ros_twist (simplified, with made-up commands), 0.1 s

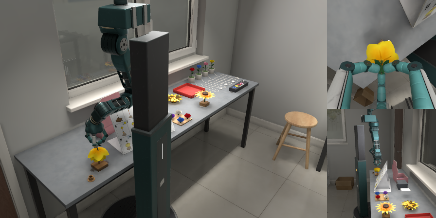R 154 127 144, 0 0 -100, -100 -3 0, 8, tips 0 -13 135, 12 7 135, -10 6 136. Base. Camera -724 1050 996, 41 -79 -46, -89 -46 0

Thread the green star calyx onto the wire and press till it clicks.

twist: {linear: {x: 0.000, y: 0.000, z: -0.048}, angular: {x: 0.01, y: 0.05, z: -0.04}}
gripper: {position: 0.000}
thumb: {thumb_x: 0.000, thumb_y: 0.030, thumb_z: -0.025}
index: {index_x: -0.035, index_y: -0.020, index_z: -0.040}
middle: {middle_x: 0.035, middle_y: -0.020, middle_z: -0.045}
cmd_vel: {linear: {x: 0.000, y: 0.000}, angular: {z: 0.00}}
